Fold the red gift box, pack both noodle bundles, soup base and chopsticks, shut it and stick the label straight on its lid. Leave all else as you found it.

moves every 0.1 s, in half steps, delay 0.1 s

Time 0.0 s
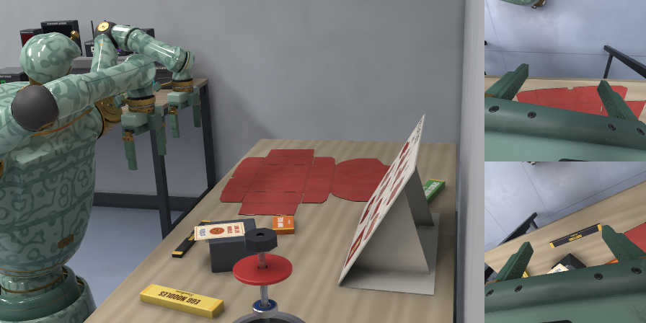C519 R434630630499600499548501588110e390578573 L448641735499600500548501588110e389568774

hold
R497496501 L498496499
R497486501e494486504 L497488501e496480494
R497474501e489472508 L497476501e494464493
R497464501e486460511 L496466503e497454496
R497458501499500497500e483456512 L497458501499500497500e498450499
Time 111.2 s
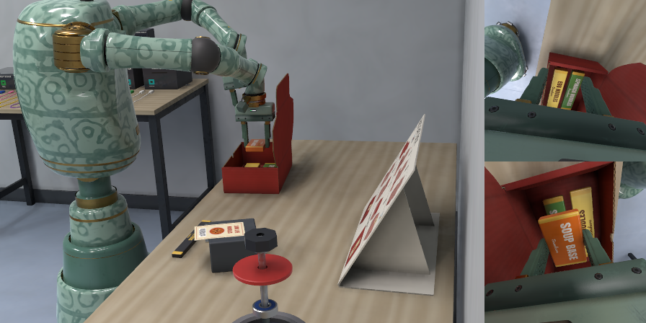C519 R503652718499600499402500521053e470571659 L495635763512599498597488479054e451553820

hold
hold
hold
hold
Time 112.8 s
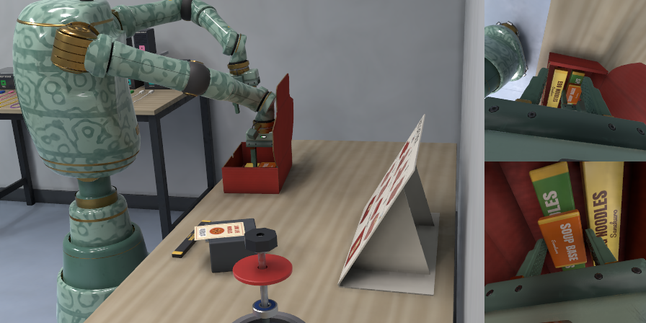C519 R508674725500600500402500522062e462588677 L495635763512599498597488479054e451553820

hold
hold
R500454500500500500495
R495412496
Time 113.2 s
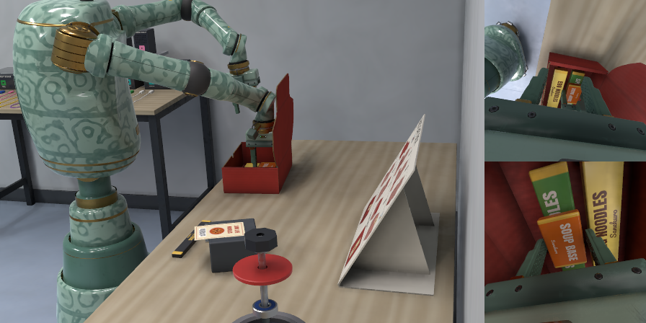C519 R507673725500600500402500522062e462588677 L495635763512599498597488479054e451553820

R479398483e539420428
R458410467500498500500e531420415
R439430451500496500500e521428408
R426444441499496502500
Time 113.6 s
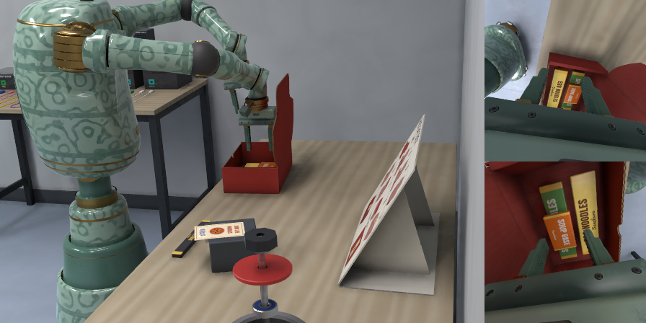C519 R502654720501600500402501521057e469573663 L495635763512599497597488479054e451553820

R420454435499496502500
R424456433
R436456425499496502500
R450452419
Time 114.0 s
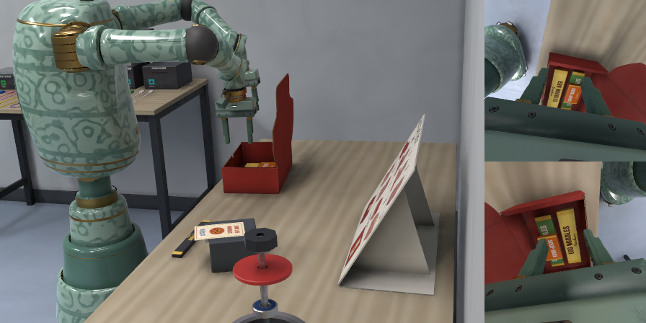C519 R487644707501600500402501518057e470561643 L495635763512599497597488479054e451553820

R470450410499496502500
R487450407
R497450403499496502500
R502450403
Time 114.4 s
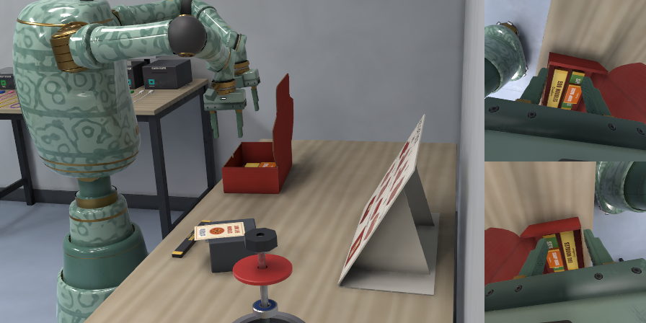C519 R482634688501600501401501516057e465553624 L495635763512599497597488479054e451552820

R503450404499496502500
R503450404
R503450404497496501500
R504450402
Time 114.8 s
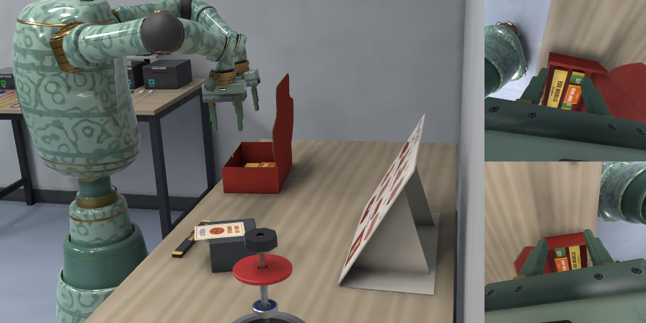C519 R483623668501600501401500514057e454549606 L495635763512599497597488479054e451552820

R503450404499496502500
R503450404500496500500
R503450404
R503450404498498499500
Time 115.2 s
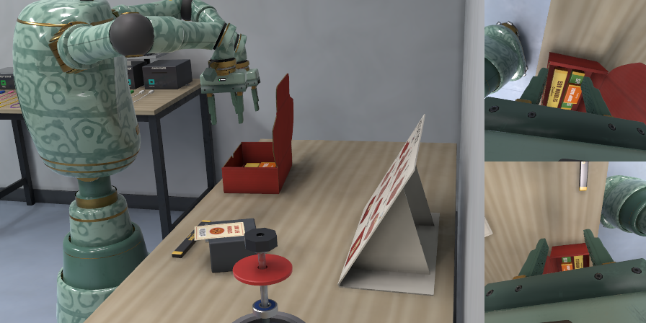C519 R484613647501600501401501511057e440547593 L495635763512599497597488479054e451552820

R504448402497496501500
R504448402497496501500
R503450404500496500500
R503450404500496500500
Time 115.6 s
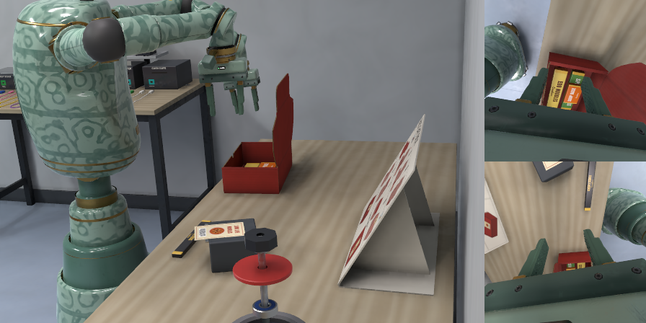C519 R485602627500600500400500509057e427548585 L495635763512599497597488479054e451552820

R503450404
R504454409497498501500
R502470441e486496496
Re494492499
